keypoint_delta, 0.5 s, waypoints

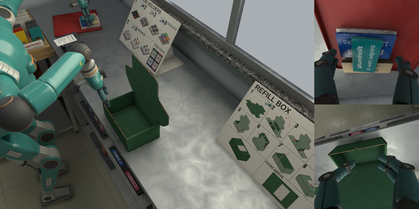R -209 767 779, 21 97 9, -37 -1 93, 52, tips 0 -35 145, 12 35 146, -12 34 147. L -458 906 1675, 14 99 5, -31 0 95, 126, tips 0 78 144, 12 -77 145, -12 -77 145. Base. Camera 948, 0 72 70, 100 0 0

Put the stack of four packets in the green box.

R500500500502500496498500504t500500500i500500501m500500499 L500524500501501496499501504t500492503i500502501m500502501 B500500500
